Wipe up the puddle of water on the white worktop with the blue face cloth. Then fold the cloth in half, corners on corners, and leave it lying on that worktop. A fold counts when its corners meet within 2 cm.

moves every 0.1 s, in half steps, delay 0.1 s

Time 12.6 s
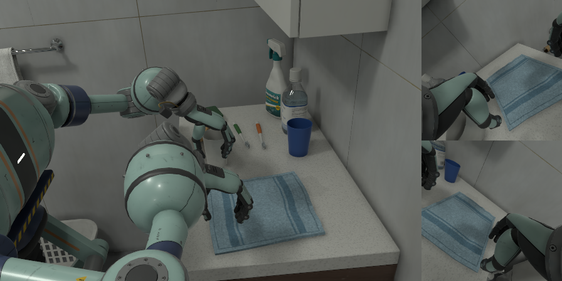C529 R495630404501600501599499512046t515514624i521575626m504574626r487575622e469585317 L490627458500600500400500491041t515481624i521425625m504424625r488425622e424612521

R498506500t500510499i500491499m500495499 L498520498t500501500
R498502500500502500500t500501500i500499500m500499500 Lt500494499i500504499m500502500
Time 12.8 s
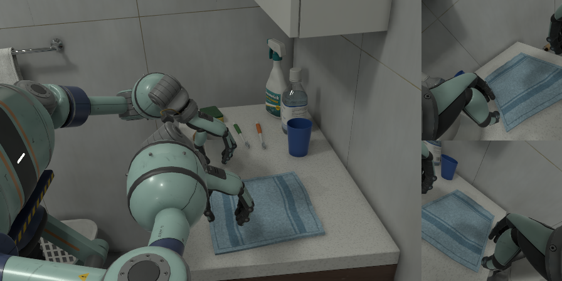C529 R495631404500600500600500510042t515516625i521573626m504573625r487573622e470585318 L490630458500600500400500491032t515476623i521429625m504427625r488427622e424614521

Rt500504500i500501500 Lt500501501i500499500m500500501
Lm500499500
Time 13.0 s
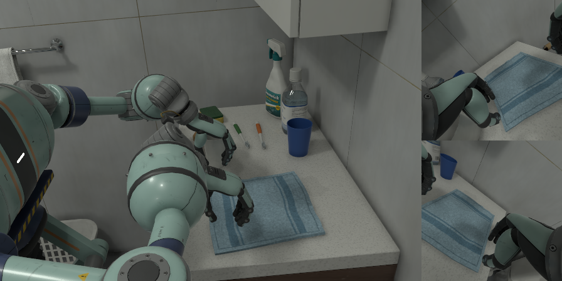C529 R495631403500600500600500509036t515520624i521570625m504571625r487573622e470585318 L490630458500600500400500491029t515473623i521431624m504428625r488427622e423614521

Rt500502500 Li500497501m500499500
hold
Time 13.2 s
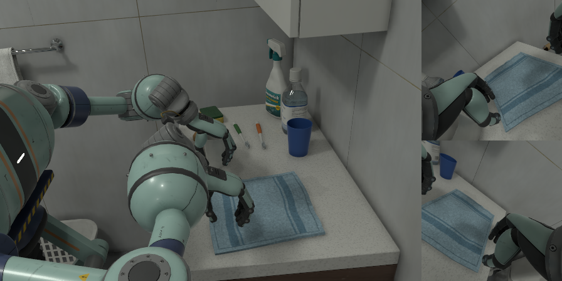C529 R495631403500600500600500509036t515520624i521572626m504572625r487573622e470585318 L490630458501600500400501491034t515477624i521428625m504427625r488427622e423614521

R496496501 L496496501
R494496501 L494496501
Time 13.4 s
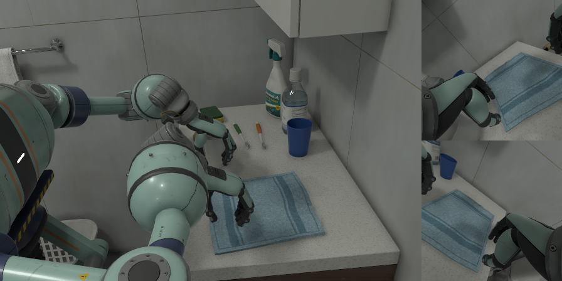C529 R495631403500600500600500509036t515521624i521572626m504572625r487573622e470585318 L490630458501600500400501491036t515478625i521428625m504427625r488427622e423614521

hold
R496498501 L496498499
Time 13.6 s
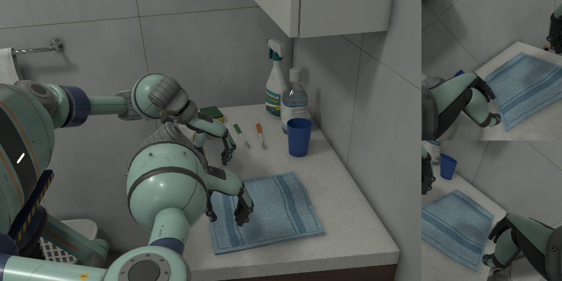C529 R495631404500600500600500509036t515521624i521572626m504572625r487573622e470585318 L490630458501600500400501491036t515478625i521428625m504427625r488427622e423614521

hold
hold
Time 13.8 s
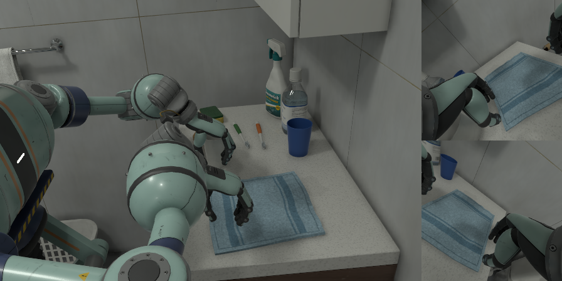C529 R495631404500600500600500509036t515521624i521572626m504572625r487573622e470585319 L490630458501600500400501491036t515478625i521428625m504427625r488427622e423614521

R498510502 L496508499500498500500
R498526502 L496524501
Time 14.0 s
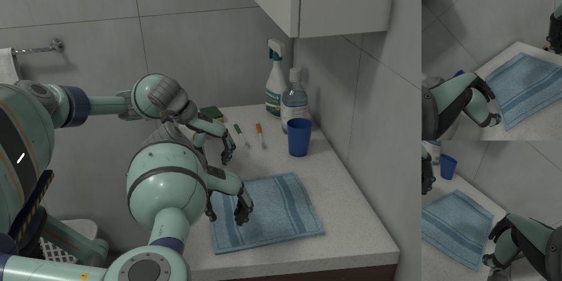C529 R495631404500600500600500509036t515521624i521572626m504572625r487573622e470585319 L490630458501600500400501491036t515478625i521428625m504427625r488427622e423614521

R498540502500498500500 L496538501
R500546500 L496546501
